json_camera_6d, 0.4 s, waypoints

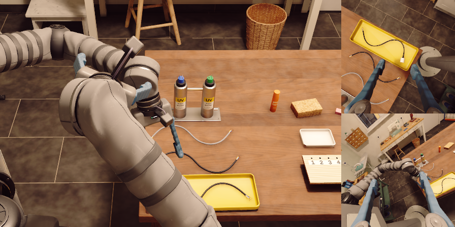R -113 -72 877, -2 -26 97, 91 40 12, 124. L -21 120 1228, 20 87 46, -93 32 -20, 79. Camera 1059, 1 -71 -70
{"right": {"position": [-0.113, -0.072, 0.877], "rotation": [0.414, -0.881, -0.229, 0.910, 0.396, 0.122], "gripper": 0.124}, "left": {"position": [-0.021, 0.120, 1.228], "rotation": [0.321, 0.386, -0.865, -0.926, 0.321, -0.201], "gripper": 0.079}}

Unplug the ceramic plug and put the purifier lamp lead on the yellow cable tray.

{"right": {"position": [-0.113, -0.072, 0.877], "rotation": [0.414, -0.881, -0.229, 0.910, 0.396, 0.121], "gripper": 0.124}, "left": {"position": [-0.022, 0.076, 1.203], "rotation": [0.322, 0.229, -0.919, -0.925, 0.283, -0.253], "gripper": 0.090}}
